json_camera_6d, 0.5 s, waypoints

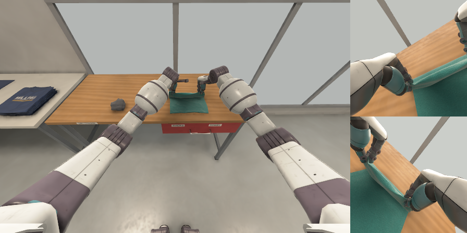R 198 -198 915, 0 59 81, -29 -78 56, 0, tips 22 46 154, 30 66 156, 7 63 154. L -16 -197 921, 1 58 81, 9 81 -58, 0, tips 16 -44 154, 29 -62 155, 4 -65 155. Base. Head 0 49. Camera 1500, 0 -66 -75
{"right": {"position": [0.198, -0.198, 0.915], "rotation": [-0.958, 0.233, -0.168, -0.287, -0.775, 0.562], "gripper": 0.000, "thumb": [0.022, 0.046, 0.154], "index": [0.030, 0.066, 0.156], "middle": [0.007, 0.063, 0.154]}, "left": {"position": [-0.016, -0.197, 0.921], "rotation": [0.995, -0.081, 0.050, 0.095, 0.808, -0.582], "gripper": 0.000, "thumb": [0.016, -0.044, 0.154], "index": [0.029, -0.062, 0.155], "middle": [0.004, -0.065, 0.155]}, "base": [0.000, 0.000, 0.000], "head": [0.000, 0.849]}

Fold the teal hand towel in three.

{"right": {"position": [0.198, -0.119, 0.899], "rotation": [-0.958, 0.221, -0.182, -0.286, -0.737, 0.612], "gripper": 0.000, "thumb": [0.026, 0.085, 0.135], "index": [0.028, 0.037, 0.142], "middle": [0.007, 0.053, 0.148]}, "left": {"position": [-0.016, -0.132, 0.904], "rotation": [0.995, -0.078, 0.053, 0.094, 0.773, -0.627], "gripper": 0.000, "thumb": [0.026, -0.086, 0.136], "index": [0.028, -0.036, 0.142], "middle": [0.007, -0.051, 0.147]}, "base": [0.000, 0.000, -0.001], "head": [0.001, 0.849]}
